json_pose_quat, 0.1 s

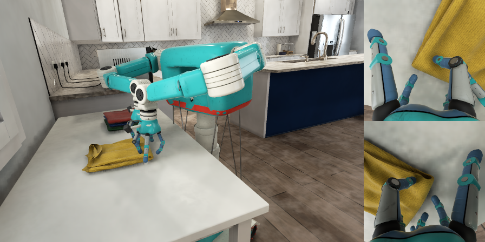R 367 -42 33, 10 -4 -99, -76 64 -10, 48, tips 0 -31 123, 93 0 111, 0 31 123, -90 0 114. L 417 97 31, 9 -3 -100, 76 -64 9, 49, tips 0 31 123, 92 0 112, 0 -31 123, -90 0 114. Base. Camera 767 710 374, -61 -72 -32, -75 66 -6
{"right": {"position": [0.367, -0.042, 0.033], "rotation": [0.037, -0.420, 0.906, -0.038], "gripper": 0.048, "thumb": [0.000, -0.031, 0.123], "index": [0.093, 0.000, 0.111], "middle": [0.000, 0.031, 0.123], "ring": [-0.090, 0.000, 0.114]}, "left": {"position": [0.417, 0.097, 0.031], "rotation": [0.032, 0.905, 0.422, 0.035], "gripper": 0.049, "thumb": [0.000, 0.031, 0.123], "index": [0.092, 0.000, 0.112], "middle": [0.000, -0.031, 0.123], "ring": [-0.090, 0.000, 0.114]}, "base": [0.000, 0.000, 0.000]}

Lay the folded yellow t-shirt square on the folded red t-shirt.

{"right": {"position": [0.367, -0.040, 0.029], "thumb": [0.000, -0.031, 0.124], "index": [0.096, 0.000, 0.108], "middle": [0.000, 0.031, 0.124], "ring": [-0.094, 0.000, 0.110]}, "left": {"position": [0.418, 0.097, 0.028], "thumb": [0.000, 0.031, 0.124], "index": [0.096, 0.000, 0.108], "ring": [-0.094, 0.000, 0.110]}}
